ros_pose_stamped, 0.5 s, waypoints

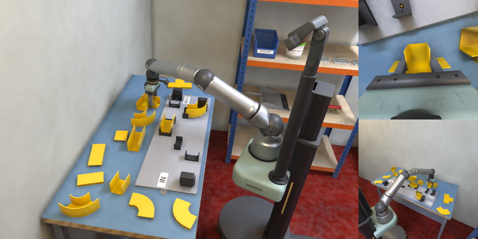R 717 -14 32, 0 0 -100, -19 98 0, 53. Base. Camera -139 1255 980, 39 -72 -58, -87 -49 3
pose: {position: {x: 0.7167, y: -0.0136, z: 0.0324}, orientation: {x: -0.095, y: 0.995, z: 0.002, w: 0.001}}
gripper: {position: 0.0535}
base: {forward: 0.0000, left: 0.0000, turn_left: 0.000}

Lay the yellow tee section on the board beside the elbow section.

pose: {position: {x: 0.6437, y: -0.0091, z: 0.1108}, orientation: {x: -0.128, y: 0.992, z: 0.000, w: 0.000}}
gripper: {position: 0.0461}
base: {forward: -0.0002, left: -0.0001, turn_left: 0.000}
